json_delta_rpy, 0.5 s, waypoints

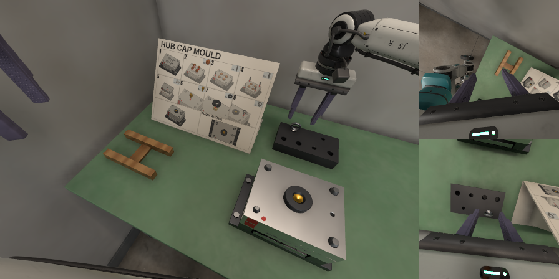R 606 -239 122, -1 1 -100, 29 96 0, 58. L 330 329 329, 0 0 -100, 96 28 0, 77. Base. Head 7 50. Camera 146 9 527, 63 7 -77, 12 -99 0

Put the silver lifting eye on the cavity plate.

{"right": {"position": {"x": 17.0, "y": -4.2, "z": -3.8}, "rotation": {"roll": 0.0, "pitch": -0.5, "yaw": -1.0}}, "left": {"position": {"x": -0.1, "y": 0.0, "z": 0.0}, "rotation": {"roll": -0.1, "pitch": 0.0, "yaw": 0.0}}, "base": {"forward": 0.1, "left": 0.0, "turn_left": 0.0}, "head": {"pan": -0.2, "tilt": 0.0}}
